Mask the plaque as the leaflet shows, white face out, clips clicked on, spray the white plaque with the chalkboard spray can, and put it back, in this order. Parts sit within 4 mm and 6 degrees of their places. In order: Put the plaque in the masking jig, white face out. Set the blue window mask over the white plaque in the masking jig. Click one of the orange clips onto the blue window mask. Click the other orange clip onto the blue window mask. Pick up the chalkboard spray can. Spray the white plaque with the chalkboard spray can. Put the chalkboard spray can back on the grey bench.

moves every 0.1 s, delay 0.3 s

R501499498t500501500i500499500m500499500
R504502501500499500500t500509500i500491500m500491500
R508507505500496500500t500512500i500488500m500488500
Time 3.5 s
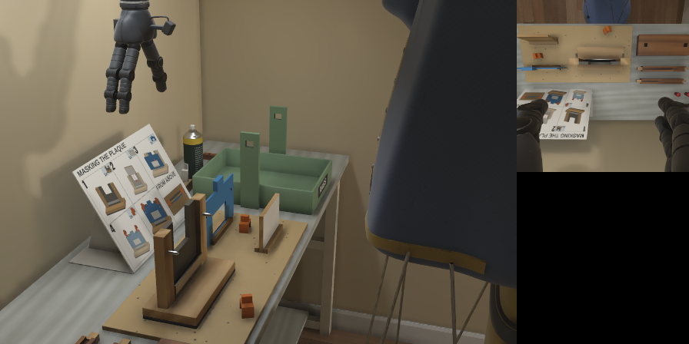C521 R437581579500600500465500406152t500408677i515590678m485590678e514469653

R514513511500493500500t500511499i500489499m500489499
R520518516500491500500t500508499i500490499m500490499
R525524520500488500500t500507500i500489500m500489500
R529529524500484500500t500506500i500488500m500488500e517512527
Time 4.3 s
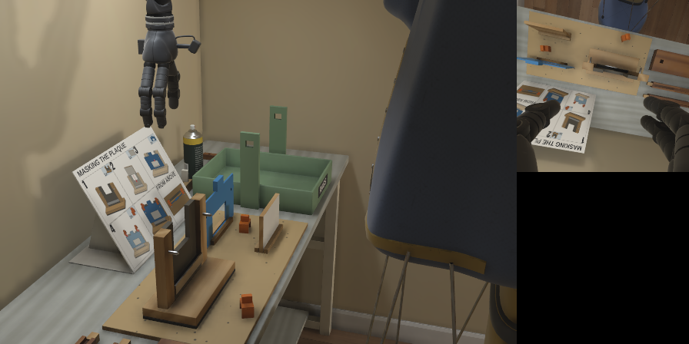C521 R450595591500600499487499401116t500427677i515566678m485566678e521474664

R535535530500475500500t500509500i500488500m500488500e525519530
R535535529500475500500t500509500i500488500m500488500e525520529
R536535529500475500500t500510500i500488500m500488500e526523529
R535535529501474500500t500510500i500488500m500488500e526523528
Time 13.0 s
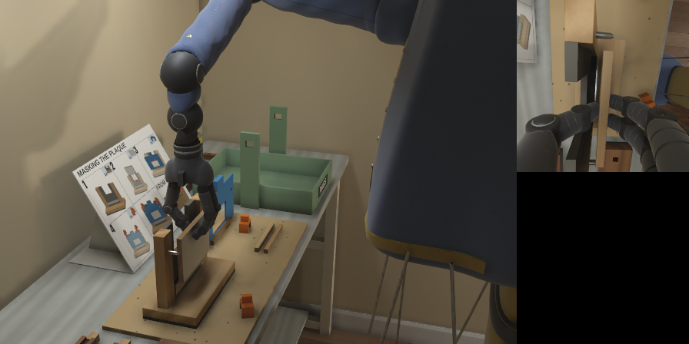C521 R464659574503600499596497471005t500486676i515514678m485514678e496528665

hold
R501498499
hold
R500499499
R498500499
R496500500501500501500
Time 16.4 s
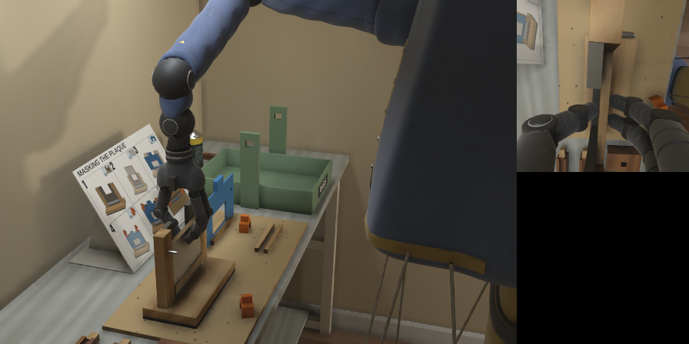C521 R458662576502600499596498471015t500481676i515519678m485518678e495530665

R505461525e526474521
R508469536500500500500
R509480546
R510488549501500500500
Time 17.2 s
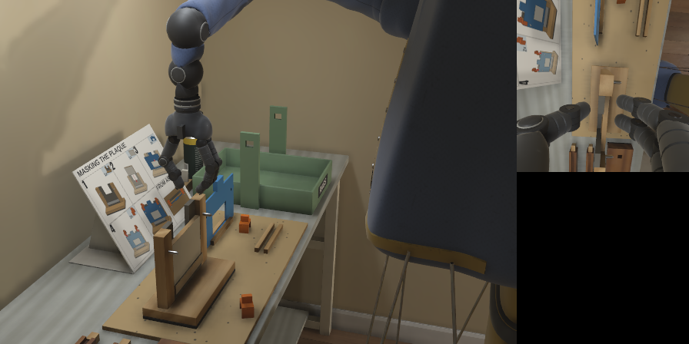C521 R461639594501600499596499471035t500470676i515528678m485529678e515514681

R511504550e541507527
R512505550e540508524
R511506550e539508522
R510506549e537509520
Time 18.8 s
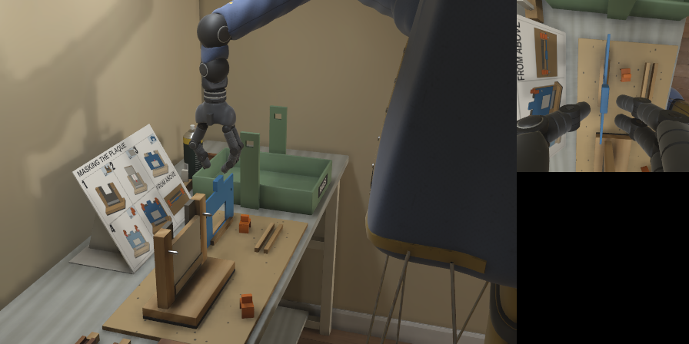C521 R473650655501600500596499471035t500470676i515528678m485529678e556522708

R502517499
R502521499
R501521499
R501517499e498509501
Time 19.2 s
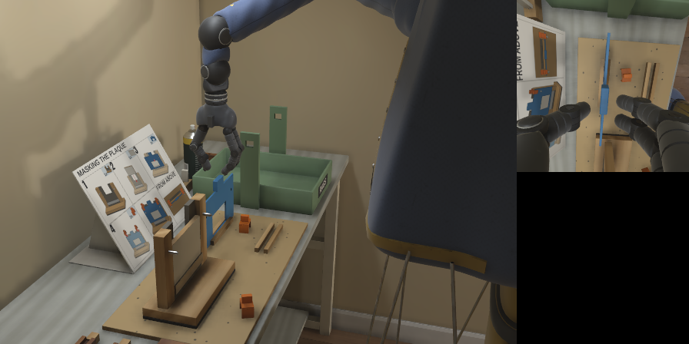C521 R473653655500600500596500471035t500470676i515528678m485529678e557524708

R501511499e498505500
R501507498
hold
hold
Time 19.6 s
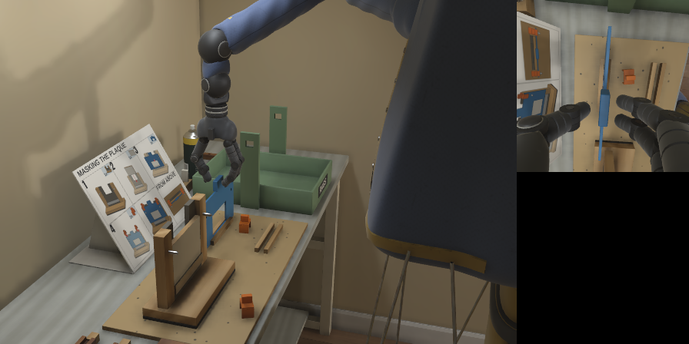C521 R473661655500600500596500471035t500470676i515528678m485529678e555528708

hold
hold
hold
R500498499
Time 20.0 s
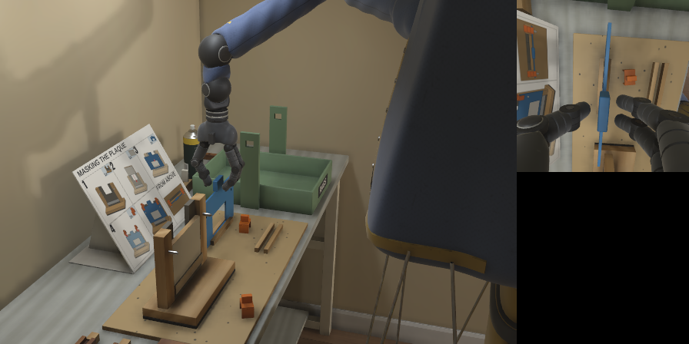C521 R473663655500600500596500471035t500470676i515528678m485529678e554529708

hold
hold
hold
Rt500504500i500495500m500495500
hold
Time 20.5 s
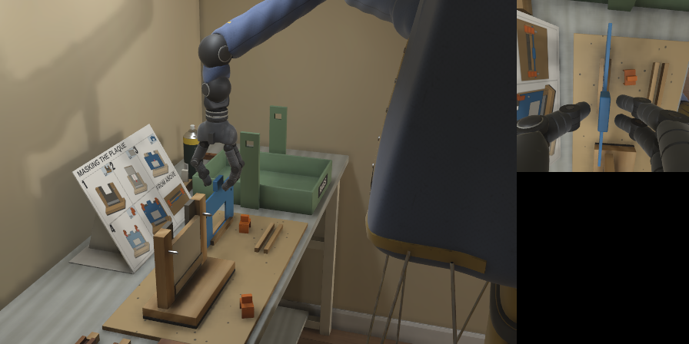C521 R473663655500600500596500471035t500470676i515528678m485529678e554529708

Rt500504500i500495500
Rt500504500i500495500m500495500
Rt500504500i500495500m500496500
Rt500504500i500495500m500496500
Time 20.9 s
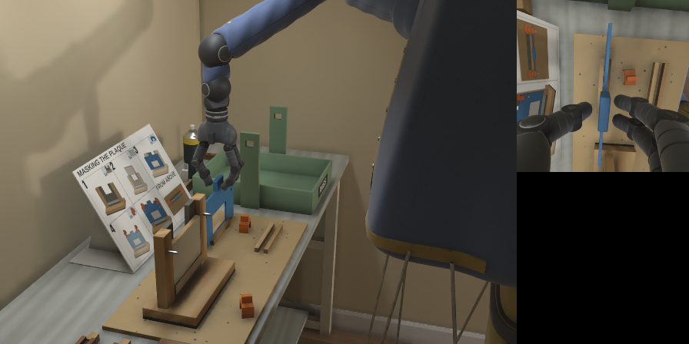C521 R473663655500600500596500471028t500474676i515525678m485525678e554529708

Rt500504500i500495500m500495500
Rt500504500i500495500
Rt500504500i500495500m500495500
Rt500504500i500495500m500495500
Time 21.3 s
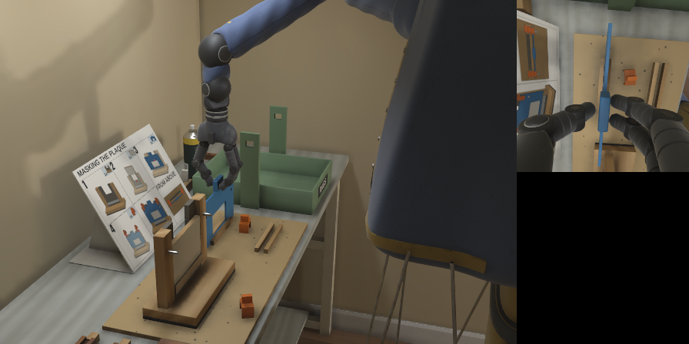C521 R473663655500600500596500471019t500478676i515519678m485520678e554529708

Rt500499500i500499500m500495500
Rt500501500i500498499m500499500
Rt500512495i500490496m500492497
Rt500524489i500482492m500485493
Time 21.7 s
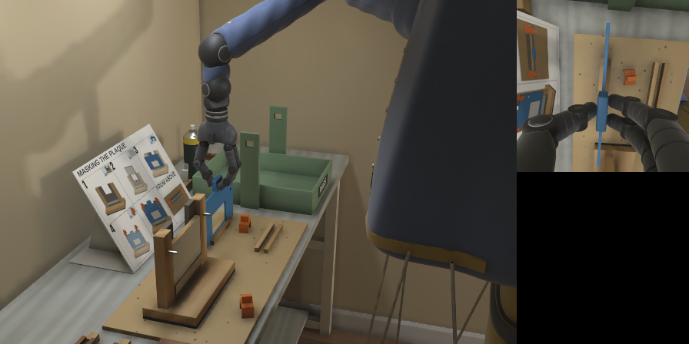C521 R473663655500600500596500471011t500481677i515515679m485516678e554529708

Rt500531484i500476489m500478489
Rm500478489
Ri500476489
hold
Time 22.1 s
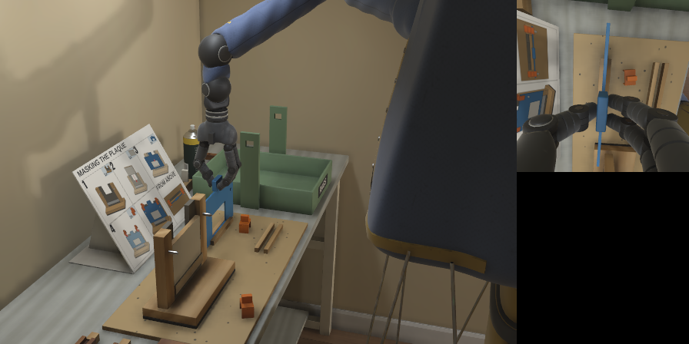C521 R473663655500600500596500471009t500483676i515514678m485514678e554529708

R500494498
R501488498
R501480498
R502471498
R507466492
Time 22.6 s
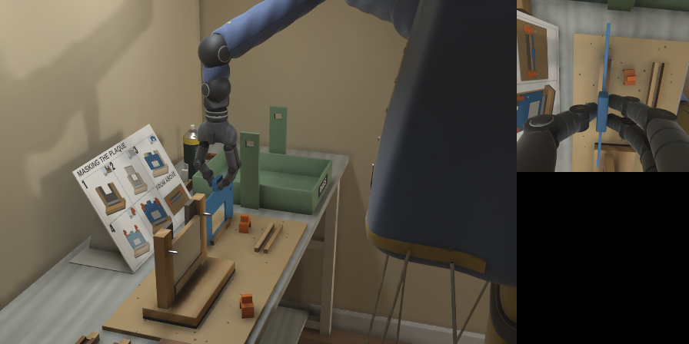C521 R473663655500600500596500471007t500484676i515514678m485514677e554529708

R516463483e513484502
R525470472e509486500
R531482463500500499500e505492500
R529494455e493499497
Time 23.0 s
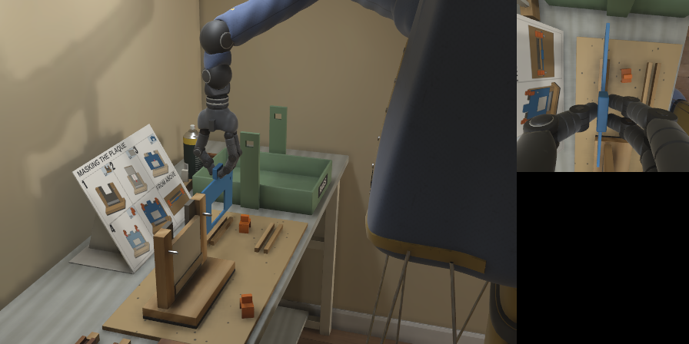C521 R474653654499600500596501471007t500484676i515514678m485514677e558524708

R520499450e480499493
R508499446e465499486
R500499444499500498500e457496481
R494499444
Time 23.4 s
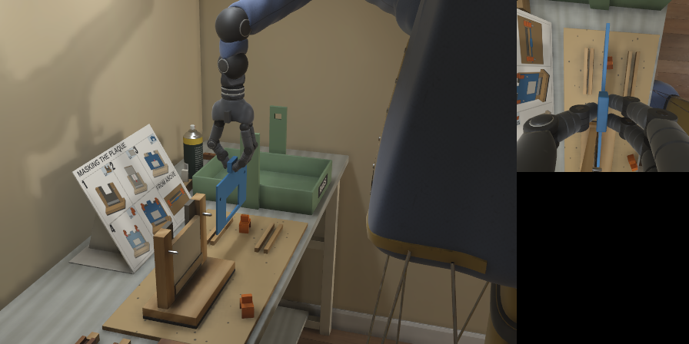C521 R485645640499600500596501471007t500484676i515514678m485514677e559520708

R491499444
R488498445
R486498446499500499500e452498469
R484498447e453498466
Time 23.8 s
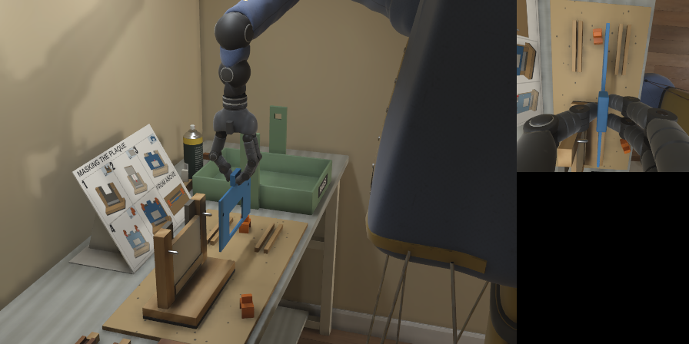C521 R486645618501600500596499471007t500484676i515514678m485514677e541517700

R483499447e455499464
R484499449
R484498453
R485498461500500500500
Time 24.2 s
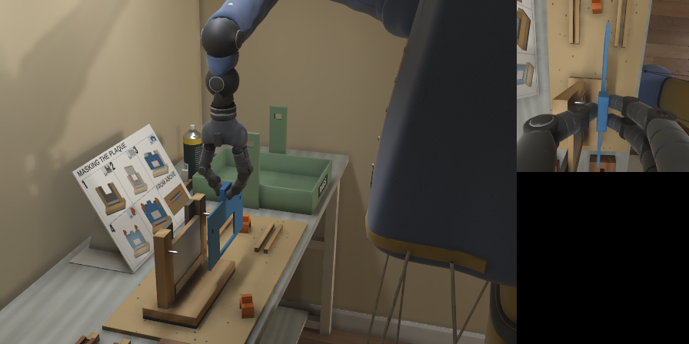C521 R480645596502600500596498471007t500484676i515514678m485514677e519516685

R486499470
R487499481
R490498493499500500500
R494498499
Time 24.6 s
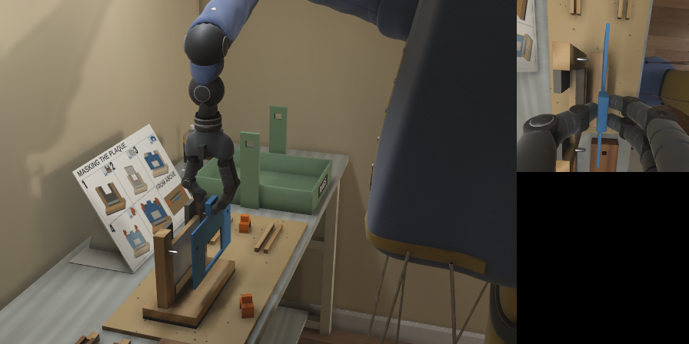C521 R474645576502600500596498471007t500484676i515514678m485514677e502517670

R498498501
hold
R500498498
hold
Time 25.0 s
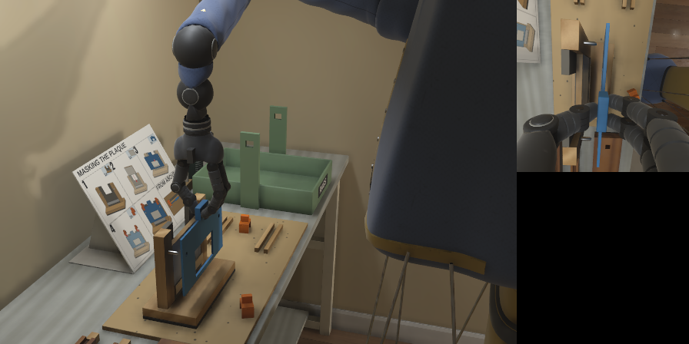C521 R469645572503600499596497471007t500484676i515514678m485514677e499518666

hold
hold
R499500500501500501500
R497501500e499499498
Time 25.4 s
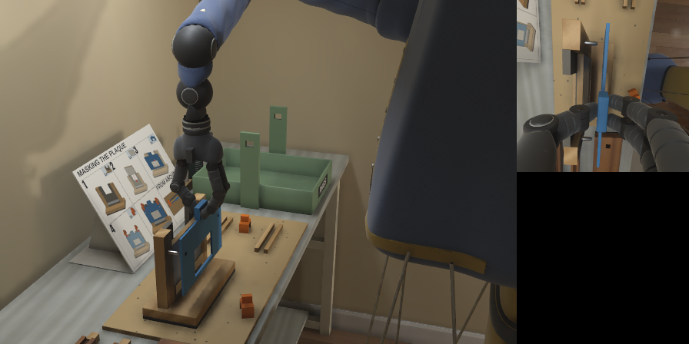C521 R469645572503600499596497471007t500484676i515514678m485514677e499518666

R496500500501500501500
R495499500
R496498500
R496498500
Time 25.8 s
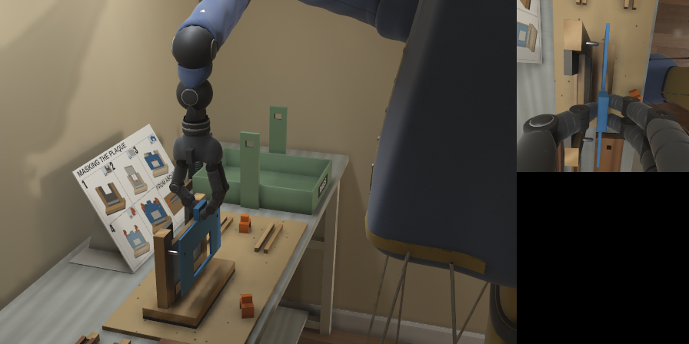C521 R468646572502600500596498471007t500484676i515514678m485514677e498517666

R495498501
R495499500
R496499500
R496498500
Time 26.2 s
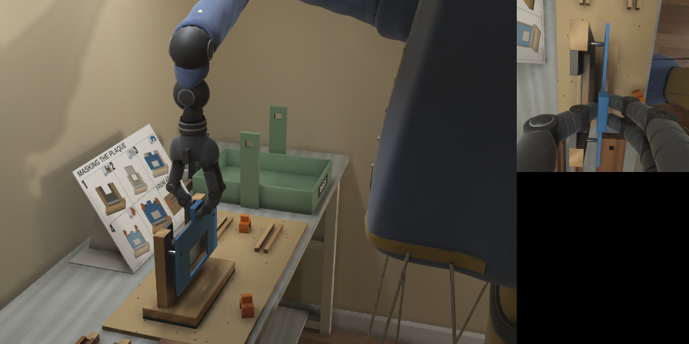C521 R466646573501600500596499471007t500484676i515514678m485514677e498517665

R495498500
R495498500
R496498500
R496498500
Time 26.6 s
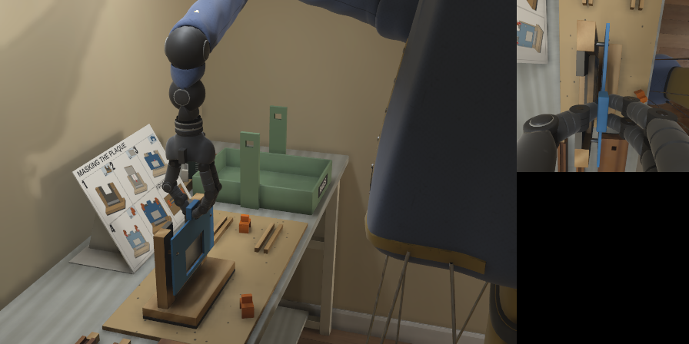C521 R464646574502600500596499471007t500484676i515514678m485514677e498517665

R495498500
R496499500
R498499500
hold
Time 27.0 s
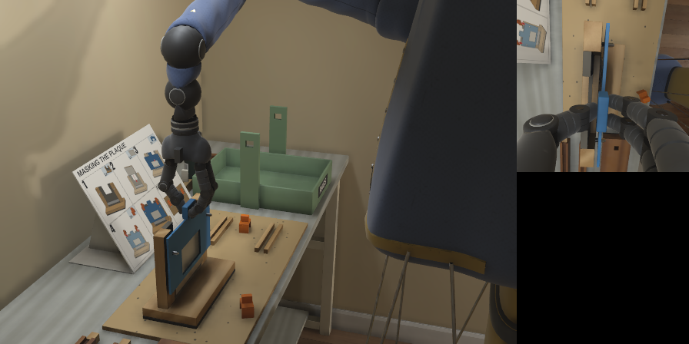C521 R461645574501600500596499471007t500484676i515514678m485514677e498517665

Rm500477489
hold
Rt500521490i500481492m500482492
R500498498t500507497i500493498m500494498
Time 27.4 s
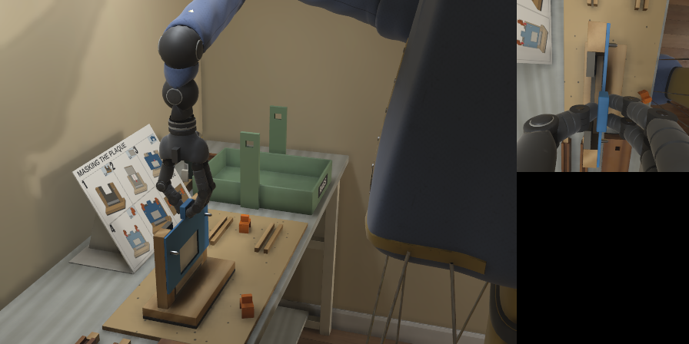C521 R460646575502600500596498471007t500484676i515514678m485514678e498517665

R501498498t500499500i500501500m500501500
Rt500498500i500502500m500502500
R501498499t500497500i500503500m500503500
R500494499t500497500i500504500m500504500
R499488499t500488500i500513500m500512500
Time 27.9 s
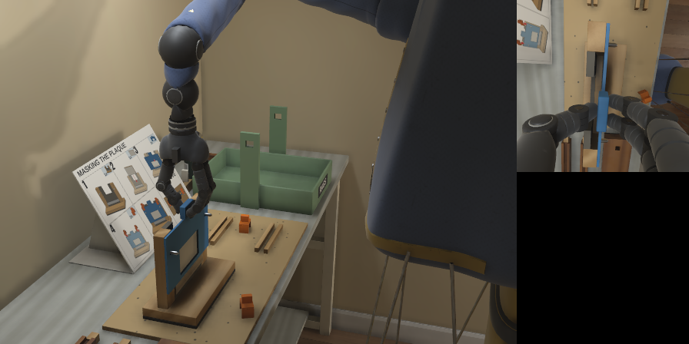C521 R460646575502600500596498471010t500483676i515515679m485515678e498517665

R500479498500501500500t500480500i500520499m500520500
R503474497500503500500t500482500i500519499m500519500e506484500
R516476489500508500500i500512500e505484500
R530483481500514500500e502487497
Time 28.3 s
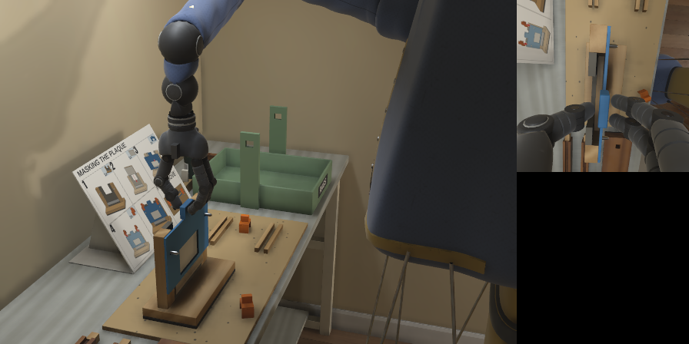C521 R460642575501600500596499471027t500474676i515524679m485523678e499516665

R542495474500520500500e497483488
R547504471500524500500e492489485
R549513471500527500500e486506484
R547520472500529499500e482519486
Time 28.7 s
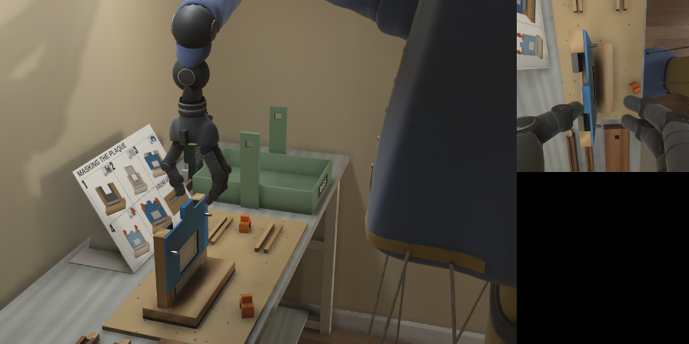C521 R468634570501600500590499457057t500459676i515539678m485539678e500509665

R540531476500529499500e479529486
R532541481500529500500e478540486
R520549488500528500500e482548492
R509553494500527500500e487552497
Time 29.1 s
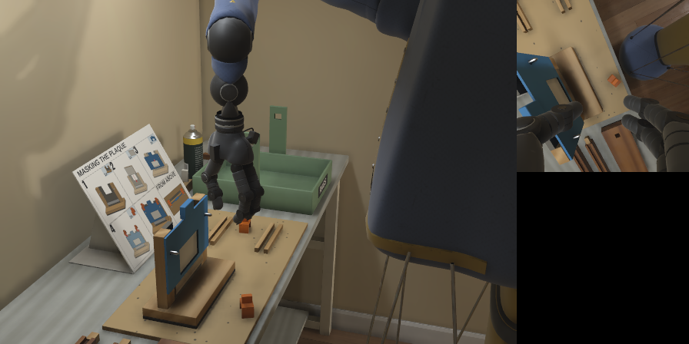C521 R488641559500600500567500426057t500459676i515539678m485539678e494509657

R503550498500523500500e492549499
R502544498500518500500e495542500
R501535498500513501500
R500527498500509501500
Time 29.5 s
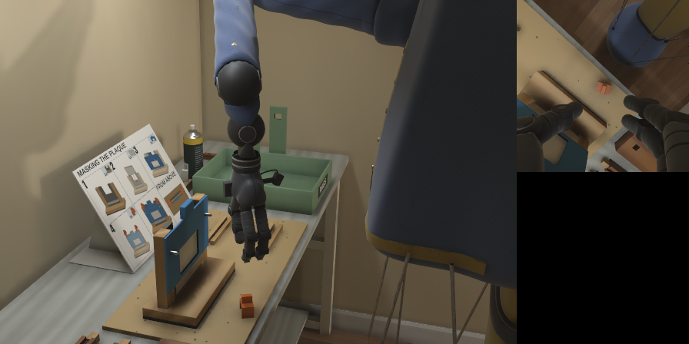C521 R495662555500600500533500405057t500459676i515539678m485539678e486527651

R500517498e504529509
R501510499e505521509
R500504500
R501501499
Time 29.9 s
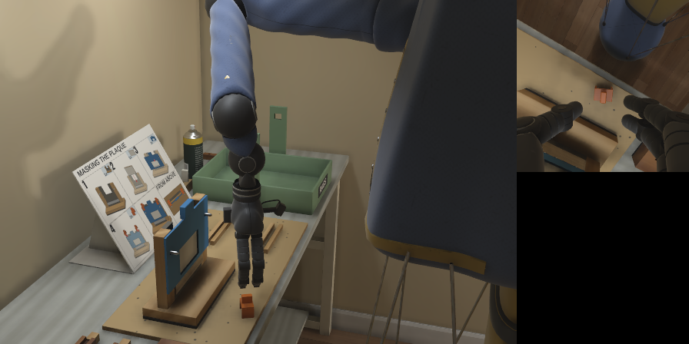C521 R495676555500600500516500401057t500459676i515539678m485539678e483542650

hold
hold
R500506498t500502500i500498500m500498500
R500515498t500503500i500497500m500497500
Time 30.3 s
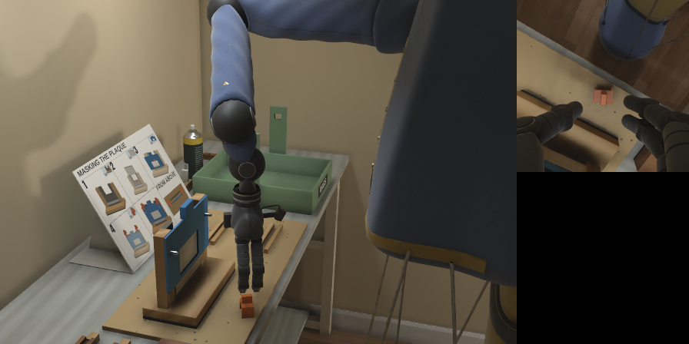C521 R495678555500600500516500401057t500459676i515539678m485539678e484547651

R501524498t500502500i500498500m500498500
R501528498t500504499i500496499m500496499
R501528498t500500501i500500499m500499500e502523503
R501524498t500500501i500501500e502519502
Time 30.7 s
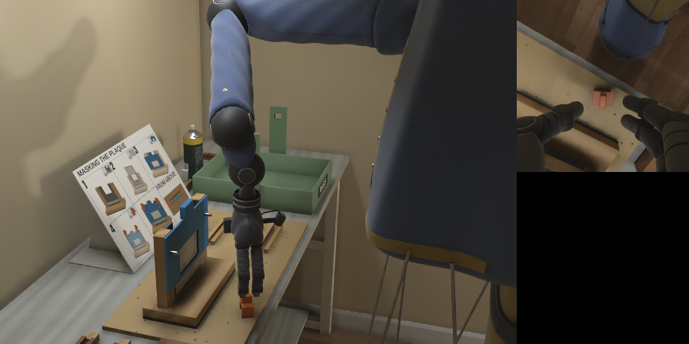C521 R495681555500600500516500401055t500461676i515538678m485538678e484550651

R500516498m500501501e502513503
R501510499m500501500e503510504
Re503505505
hold
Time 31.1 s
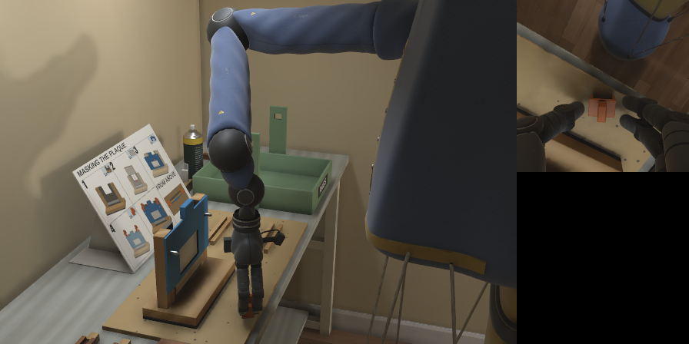C521 R495694554500600500516500401052t500462677i515537678m485536678e484559650

hold
Rt500506500i500495500m500495500
R500499499500500500500
Rt500506500i500495500m500495500
Rt500506500i500495500m500495500
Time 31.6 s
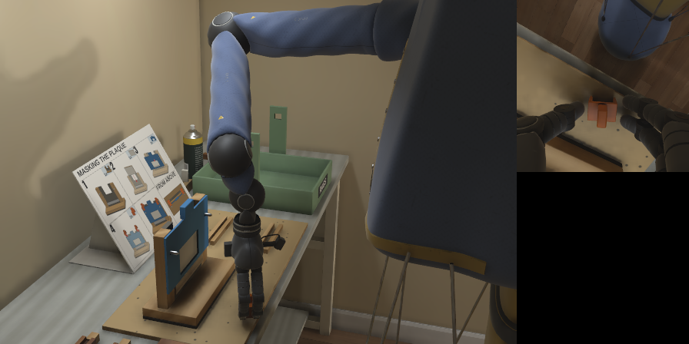C521 R495696555500600500516500401052t500462677i515537678m485537678e484562650

R501499498t500506500i500495500m500495500
Rt500506500i500495500m500495500
Rt500504499i500498500m500498500
Rt500509496i500495498m500495498
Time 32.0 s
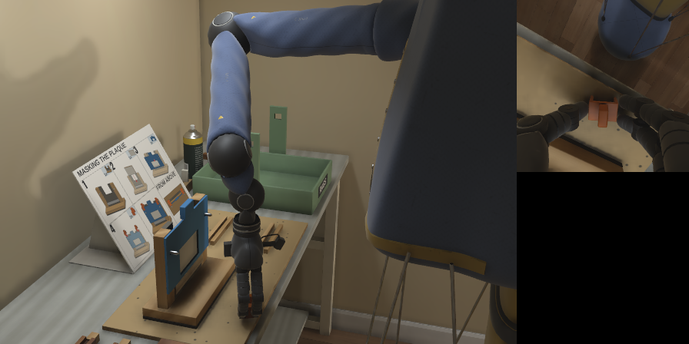C521 R495696555500600500516500401040t500469677i515532678m485531678e485562650

Rt500514495i500491497m500491497
Rt500514495i500489497m500489497
hold
hold
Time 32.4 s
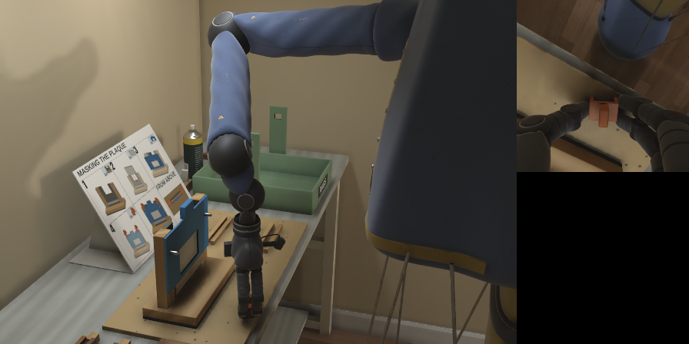C521 R495696554500600500516500401036t500471677i515530678m485530678e484562650

R501494499i500489497
R501487499
R500478499500498500500
R501470499500493500500e500473504
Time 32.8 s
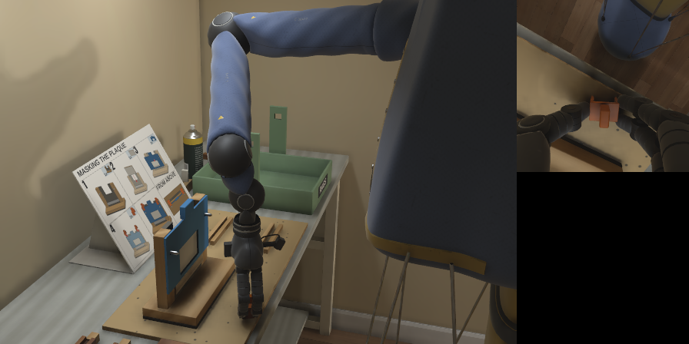C521 R495696554500600500516500401035t500472676i515530678m485530678e484562650

R501460499500488500500e500463504
R500450499500484500500e501457504
R499444499501481500500e503451504
R497440498501478499500e505447503
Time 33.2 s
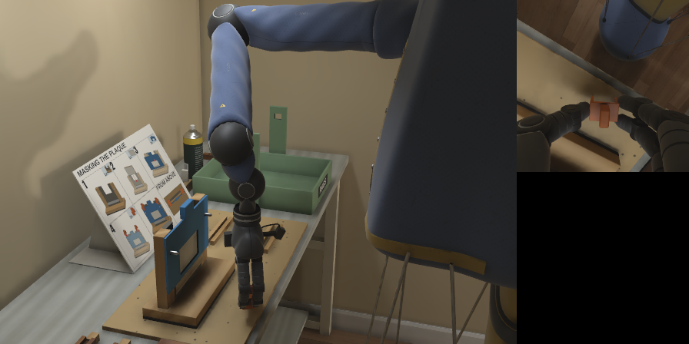C521 R495688555500600500520500402035t500472676i515530678m485530678e484555651

R492438498501476499500e509445506
R484439498500474499500e513447506
R474445497500474499500e513452505
R461453496501474500500e510459502
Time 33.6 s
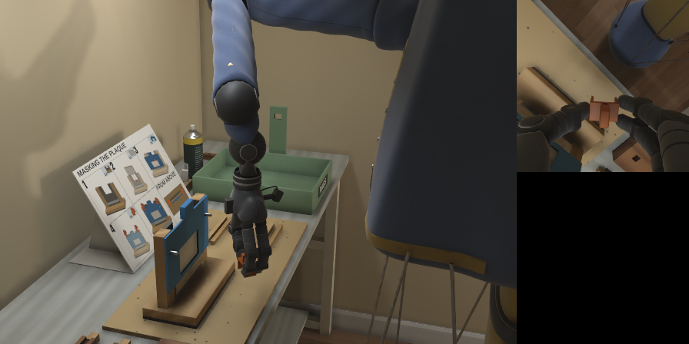C521 R494666555499600500545500411035t500472676i515530678m485530678e485535651

R451466495501474500500e505472496
R443479495500475500500e501484493
R442489495500478500500e497492491
R447495496500482500500e494497489
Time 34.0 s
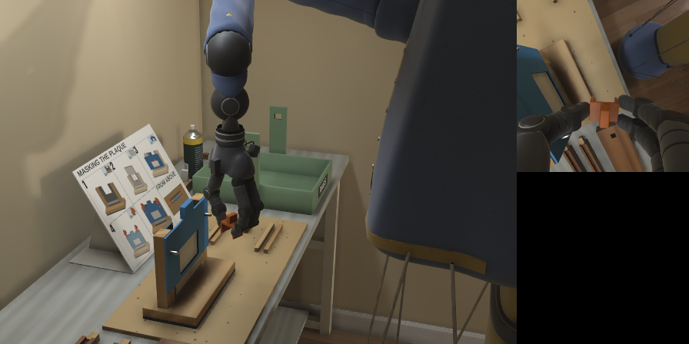C521 R484643554500600500575500434035t500472676i515530678m485530678e489514651

R457499496500486501500
R467502496500489501500
R479505497500493501500
R490506498
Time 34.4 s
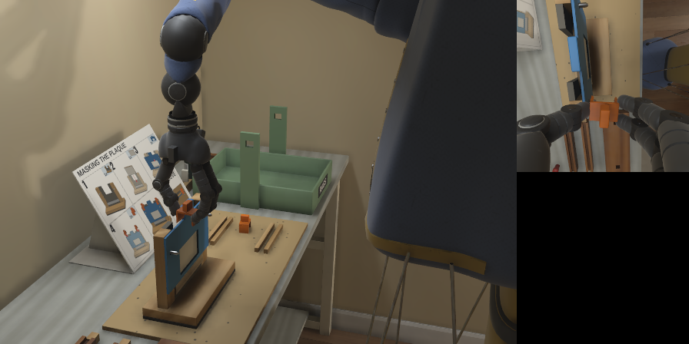C521 R460637552501600500592499461035t500472676i515530678m485530678e488509647

R498506499
hold
hold
hold
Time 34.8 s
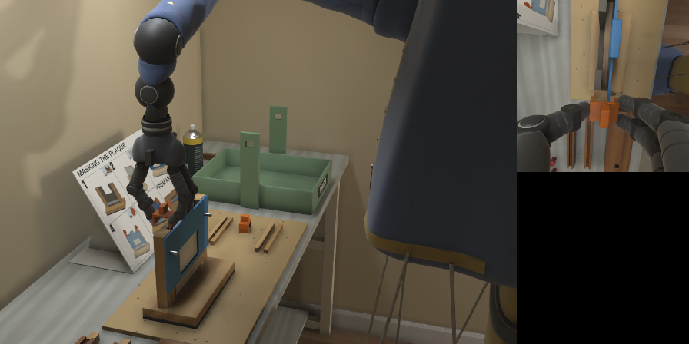C521 R450639552501600500596499471035t500472676i515530678m485530678e485510644

R500502498t500521493i500482495m500483495
R499505499499501500500t500530488i500475492m500476492
R500507499t500530487i500475491m500475491
R500506500t500531487i500475491
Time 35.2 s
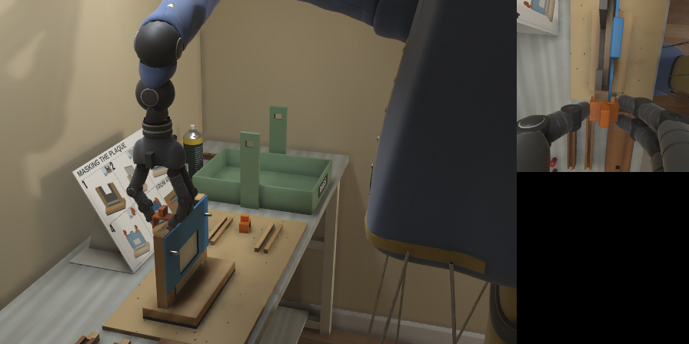C521 R450640552500600500596500471035t500472676i515530678m485530678e485511644

R501507499m500475491
R501508498
R501509498
R501509498
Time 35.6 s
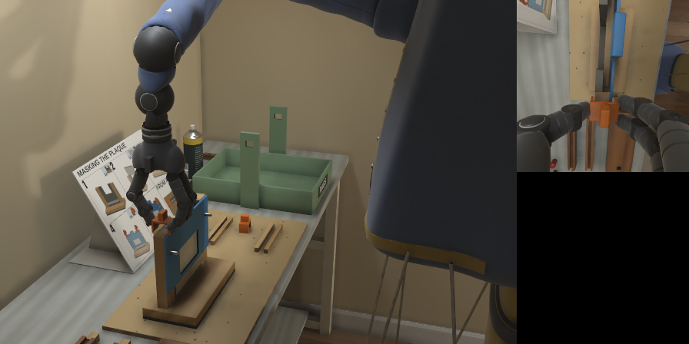C521 R450643552501600499595499470034t500473676i515529678m485529678e485513645

R501509499
R501508499e499506501
R500507499e499505500
R500506498e499505500
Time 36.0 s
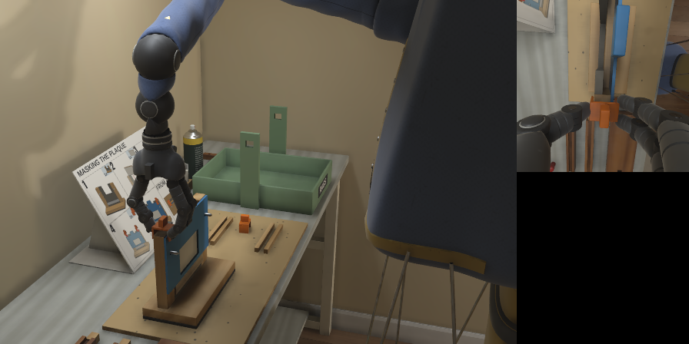C521 R450647552501600499595499470034t500473676i515529678m485529678e484516644

R500507498e499507502
R500509498e498508500
R500510498
R501511498
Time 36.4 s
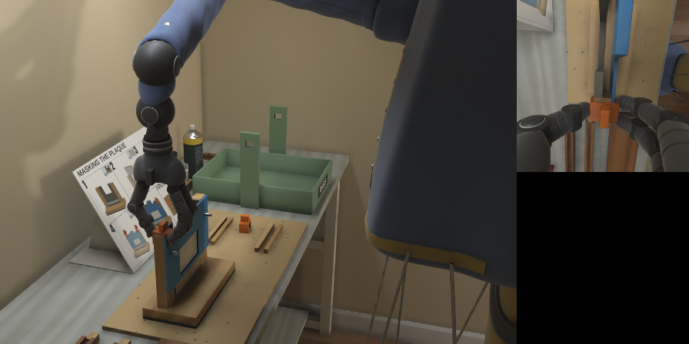C521 R450649552500600499595499470033t500473676i515529677m485529677e484517644

R501512498
hold
R501512498
hold
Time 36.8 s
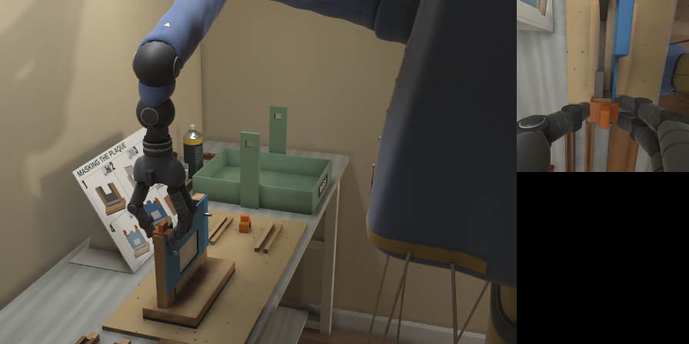C521 R450650552500600499595499470033t500473676i515529677m485529677e483518644

hold
R501507498
R501502498
R501499498
R501496498
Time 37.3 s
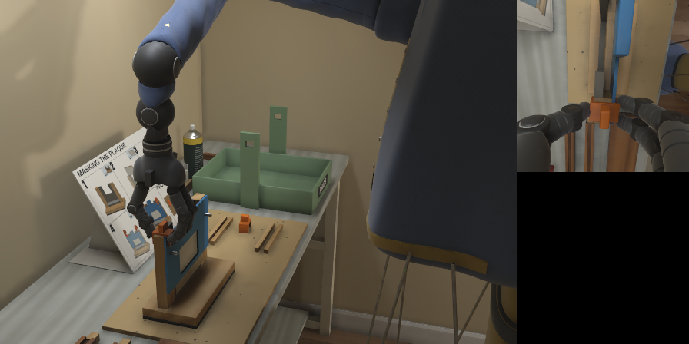C521 R450650552500600499595499470033t500474676i515529677m485529677e483518644

hold
R501496498
hold
hold
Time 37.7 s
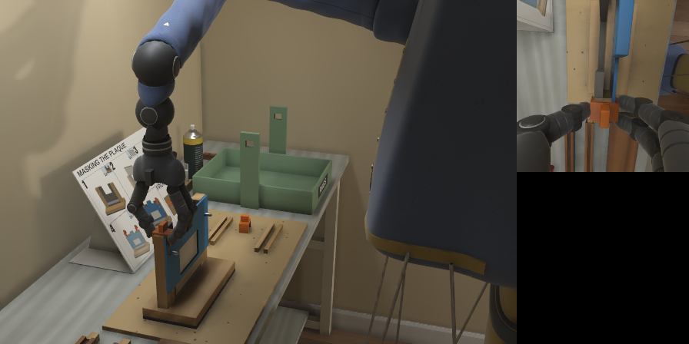C521 R450649552501600499595499470034t500473676i515530677m485529677e483518644

R501497498t500516494i500487497m500487497
R501498498t500501500i500500501m500500501
Rt500499500i500501500m500501500
R501498498t500498500i500503500m500503500
R501493498t500497499i500503499m500503499
R500486499t500491500i500508500m500508500
